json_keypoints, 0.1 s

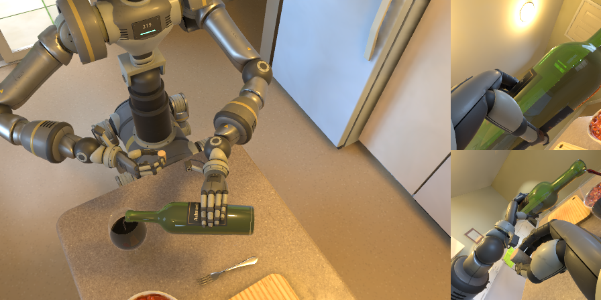R 525 -133 232, 14 99 0, 99 -14 0, 15, tips 11 27 103, 19 55 105, 6 55 105, -8 36 47, -18 35 43. L 762 -110 251, 73 -42 -53, -43 32 -85, 66, tips 13 2 105, 17 -78 107, 3 -75 107, -10 -75 103, -23 -75 92. Camera 1110 -290 1080, -50 31 -81, 49 87 3
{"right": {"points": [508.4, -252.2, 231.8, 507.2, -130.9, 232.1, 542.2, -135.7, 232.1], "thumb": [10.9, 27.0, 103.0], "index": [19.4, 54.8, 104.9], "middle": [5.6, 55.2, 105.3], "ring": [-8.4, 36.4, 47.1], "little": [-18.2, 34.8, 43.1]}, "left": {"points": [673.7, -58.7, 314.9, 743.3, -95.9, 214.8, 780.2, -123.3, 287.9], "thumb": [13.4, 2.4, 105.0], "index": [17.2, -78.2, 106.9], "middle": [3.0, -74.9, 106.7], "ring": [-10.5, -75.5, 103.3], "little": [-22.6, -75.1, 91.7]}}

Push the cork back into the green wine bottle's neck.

{"right": {"points": [507.8, -252.1, 232.3, 514.1, -131.8, 232.6, 534.0, -134.6, 232.6], "thumb": [13.2, 41.3, 97.8], "index": [18.6, 48.1, 102.9], "middle": [4.9, 48.4, 103.1], "ring": [-8.6, 35.8, 46.7], "little": [-17.7, 34.1, 43.8]}, "left": {"points": [674.3, -56.2, 308.7, 744.7, -99.3, 214.6, 776.7, -119.7, 274.9], "thumb": [14.1, -47.7, 98.9], "index": [17.1, -59.9, 107.9], "middle": [4.0, -56.2, 103.2], "ring": [-9.8, -67.6, 103.2], "little": [-23.1, -72.3, 92.7]}}
